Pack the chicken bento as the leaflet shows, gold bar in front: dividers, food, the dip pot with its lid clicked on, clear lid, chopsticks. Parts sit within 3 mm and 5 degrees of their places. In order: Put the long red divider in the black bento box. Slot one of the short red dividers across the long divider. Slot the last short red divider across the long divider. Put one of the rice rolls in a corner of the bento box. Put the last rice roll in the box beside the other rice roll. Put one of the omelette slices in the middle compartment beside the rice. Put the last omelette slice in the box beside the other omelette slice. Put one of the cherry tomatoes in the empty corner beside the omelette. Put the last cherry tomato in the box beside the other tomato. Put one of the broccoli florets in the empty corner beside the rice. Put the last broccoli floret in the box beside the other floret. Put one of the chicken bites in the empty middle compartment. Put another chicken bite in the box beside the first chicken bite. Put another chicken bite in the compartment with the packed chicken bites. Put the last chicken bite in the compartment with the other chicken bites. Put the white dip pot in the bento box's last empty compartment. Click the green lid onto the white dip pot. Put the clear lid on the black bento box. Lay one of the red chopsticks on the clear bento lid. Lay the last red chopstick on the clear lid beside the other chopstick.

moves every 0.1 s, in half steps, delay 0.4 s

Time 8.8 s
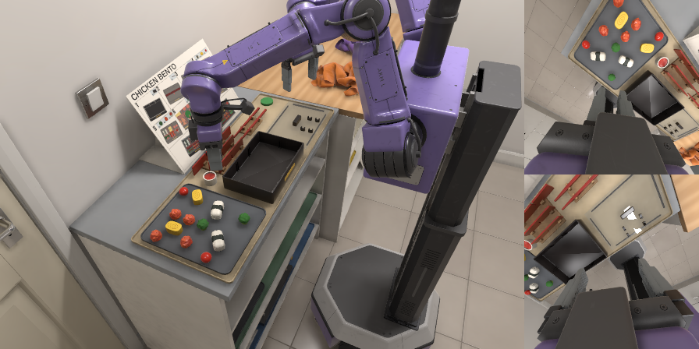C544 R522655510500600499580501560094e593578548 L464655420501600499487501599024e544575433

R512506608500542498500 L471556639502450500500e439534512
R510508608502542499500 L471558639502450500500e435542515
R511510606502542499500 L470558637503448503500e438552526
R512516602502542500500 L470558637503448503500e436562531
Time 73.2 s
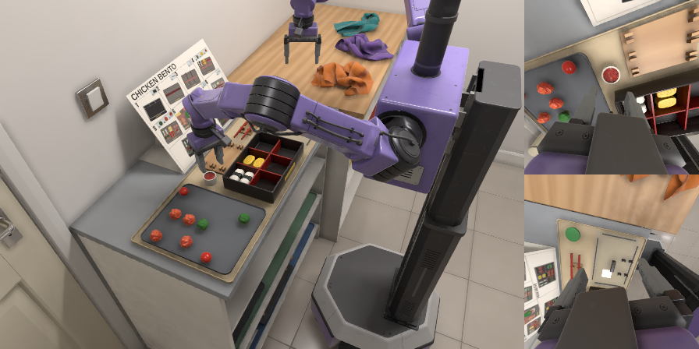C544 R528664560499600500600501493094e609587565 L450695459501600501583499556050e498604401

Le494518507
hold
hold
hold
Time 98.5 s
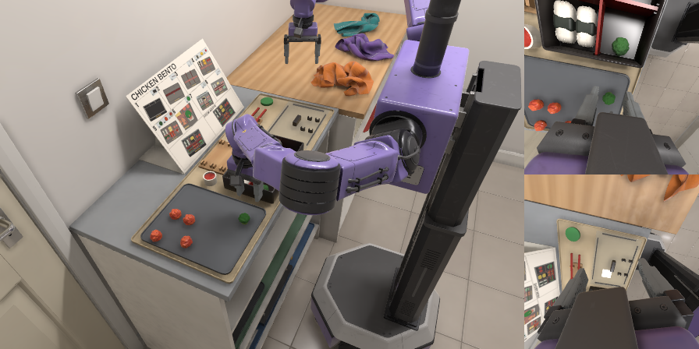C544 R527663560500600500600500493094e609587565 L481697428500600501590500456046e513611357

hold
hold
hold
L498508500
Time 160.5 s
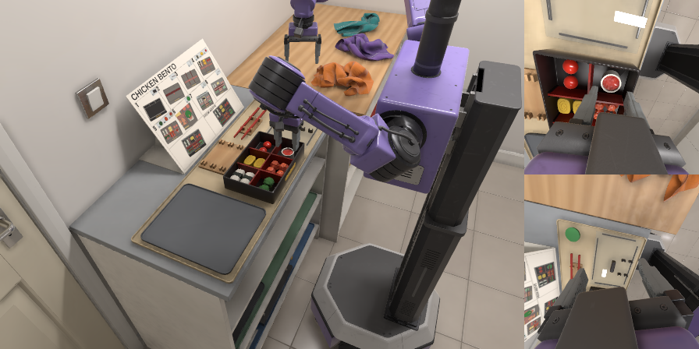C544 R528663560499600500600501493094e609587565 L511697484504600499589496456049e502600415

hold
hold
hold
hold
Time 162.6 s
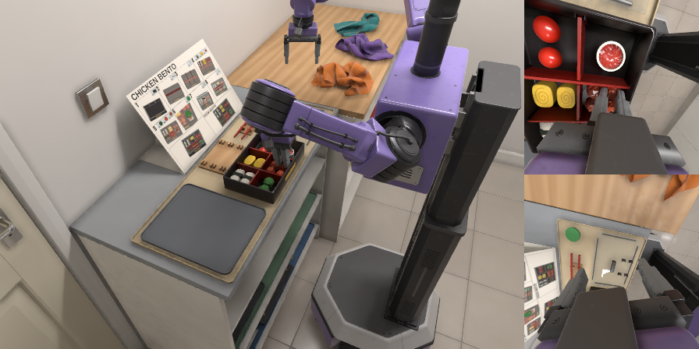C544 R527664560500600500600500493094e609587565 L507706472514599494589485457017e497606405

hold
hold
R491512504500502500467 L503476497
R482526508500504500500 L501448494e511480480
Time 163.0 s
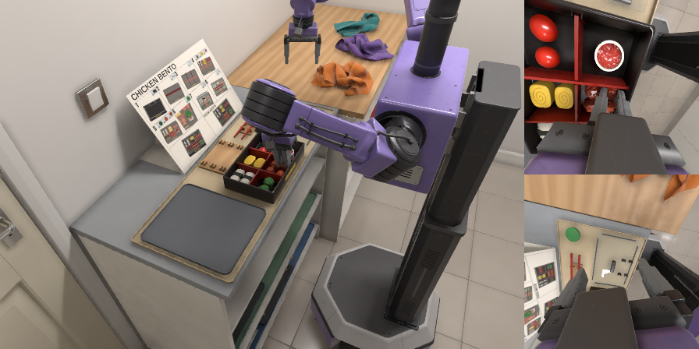C544 R528664560500600500600500493094e609587565 L508706471513599494589485457018e498606405

R470544513500506498500 L491414487500500502500e519466457
R461556517500506500500 L478398474
R454568519502508500500 L457404448501500504500
R447574522502510500500 L437422422
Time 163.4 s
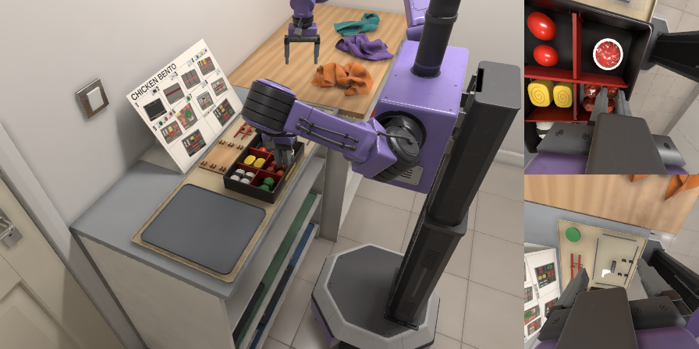C544 R527664561500600500600500493074e608587565 L508705471514599494589485457017e498605404

R445578523502510500500 L423442402503500505500e529504384
R443580523500510502500 L415454394e528520381
R443582523500510502500 L412462389501500504500e530530388
R442582525500510502500 L410464389501500504500e532534397
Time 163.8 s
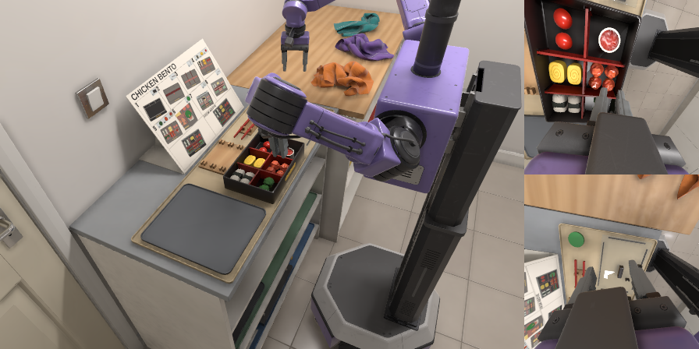C544 R521674563500600500599500489061e601590567 L504690466512599494589487457017e501600395

R442580527501512502500 L410464389500500506500e534538405
R439576528501512502500 L410464389500500506500
R440566526501510502500 L411466387500500506500
R443556523500508502500 L409466386
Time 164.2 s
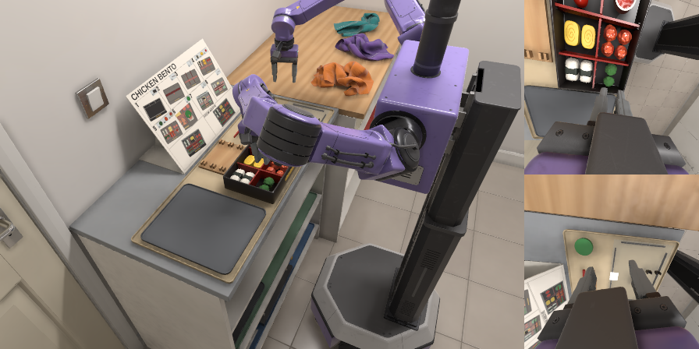C544 R512687567501600500599499483061e589596568 L490682449510599496589490456017e506601376

R451544521500506502500 L411464387500500506500
R463532517 L410464389e524540454
R477520511501504502500 L410464389500500506500
L410464389500500506500
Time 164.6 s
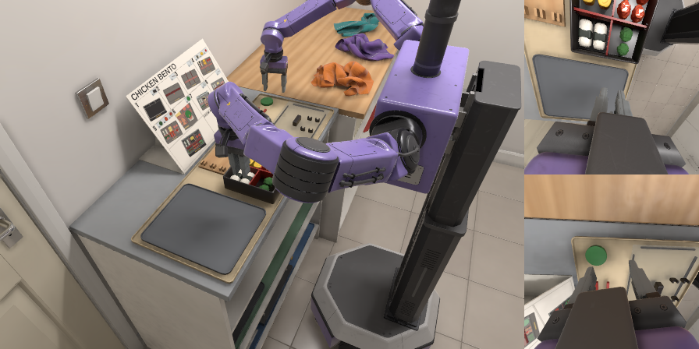C544 R502698571501600500597499477061e578605567 L476676432507600498590493456017e512608361

L412466389
R498500501500500500500 L417466395500500506500
L430472410
L444478428
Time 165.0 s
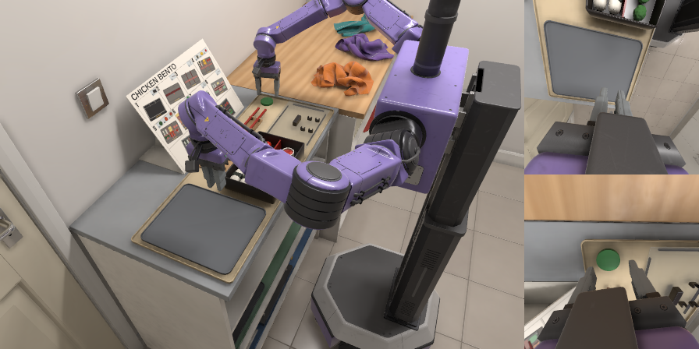C544 R496704574500600500597500474061e571611566 L461670414504600499590496456017e516614353

L464486454
hold
L494496492500500502500
hold
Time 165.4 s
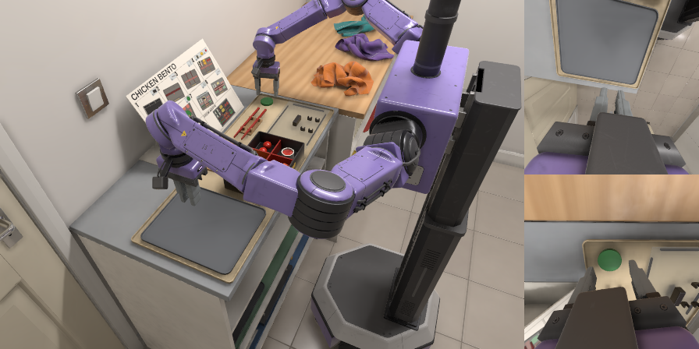C544 R496704574500600500597500474061e571612566 L449665398501600500590499456017e517617351

hold
hold
R498512501
R495524505
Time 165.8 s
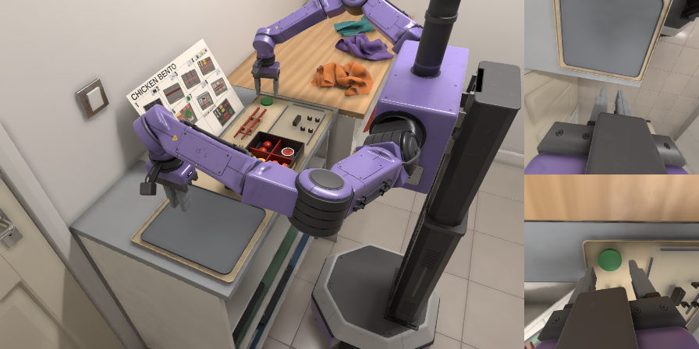C544 R496704574500600500597500474061e571612566 L445664394501600500590499456017e517617351

R495540505
R497546503
R500542502
R500532500
R500518500
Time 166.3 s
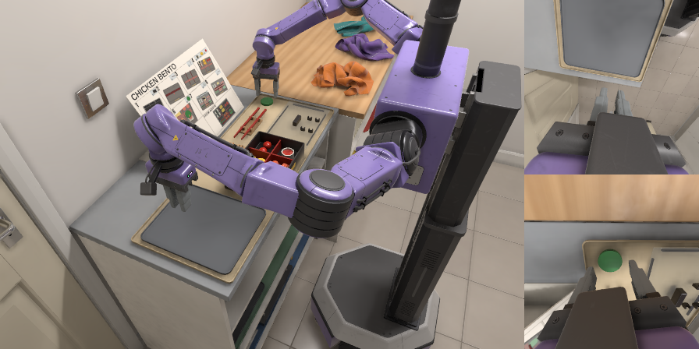C544 R496705574500600500597500474061e570613566 L445664394500600500590500456017e517617351

hold
hold
hold
hold
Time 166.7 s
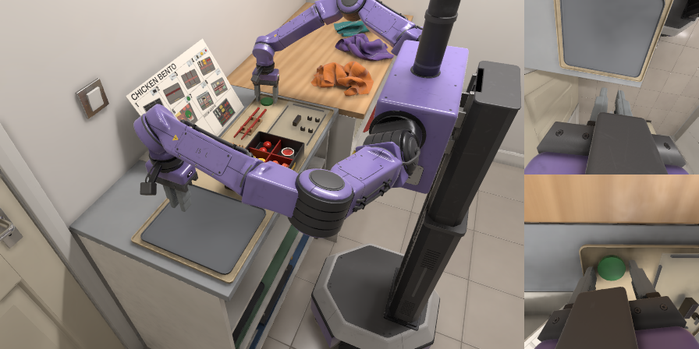C544 R495712575500600500597500474061e568617566 L445664394500600500590500456017e517617351

R500500500500500500480
hold
hold
hold
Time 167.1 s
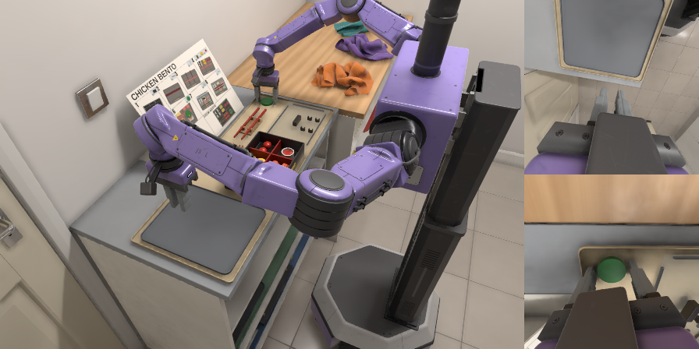C544 R495713575500600500597500474061e568618566 L445664394500600500590500456017e517617351

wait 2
R500486500
R500462500
R502430492e514456493
R505404479500502500500e522436487
R510400451500504500500
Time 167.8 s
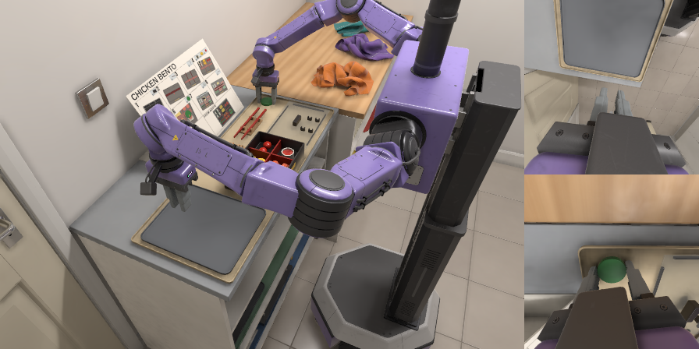C544 R495713575500600500597500474050e568618566 L445664394500600500590500456017e517617351

R518416418500508498500
R524444388500508498500
R526470371500508498500
R528488363500508500500
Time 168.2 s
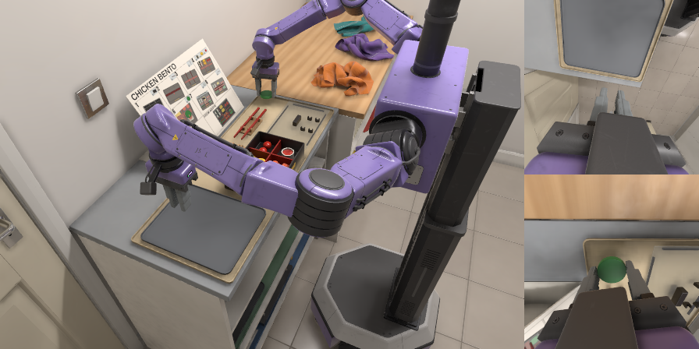C544 R495702573499600500596501474050e570612566 L445664394500600500590500456017e517617351

R527498358500508500500
R529500359498508500500e490466458
R529502359498508500500
R529502359498508500500
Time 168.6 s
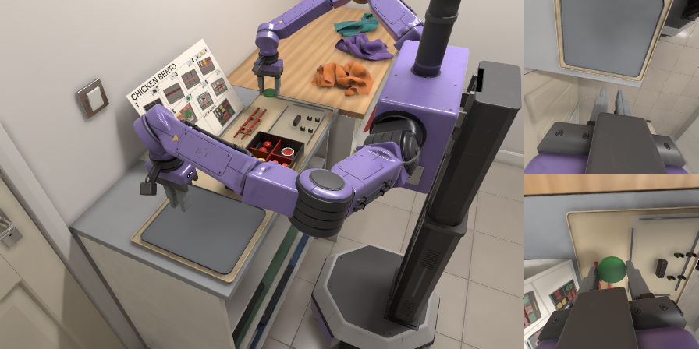C544 R499693556500600501595500469050e574602562 L445664394500600500590500456017e517617351

R529504359500508500500
R527502358500508500500
R529504359498508500500e473482435
R529504361498508500500
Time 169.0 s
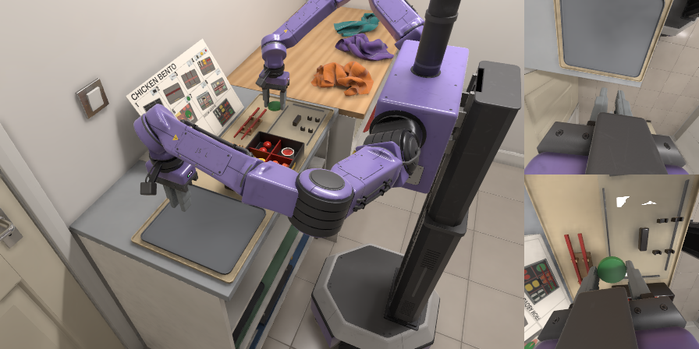C544 R503693533500600501594500465050e572596555 L445664394500600500590500456017e517617351

R528506365498508500500
R524510378500508500500
R520512402
R515510432498504500500
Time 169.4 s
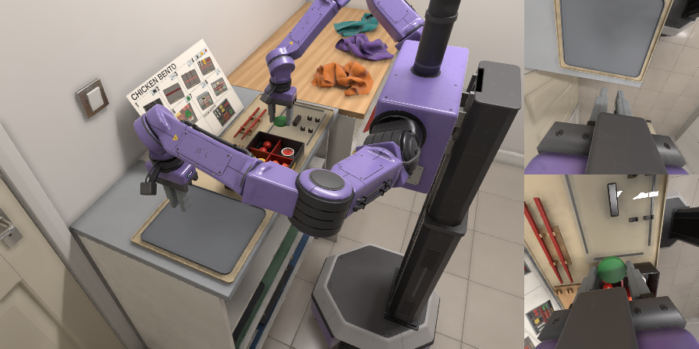C544 R507694510500600501592500461050e568592546 L445664394500600500590500456017e517617351

R508506461
R504502484498502500500
hold
R500500500
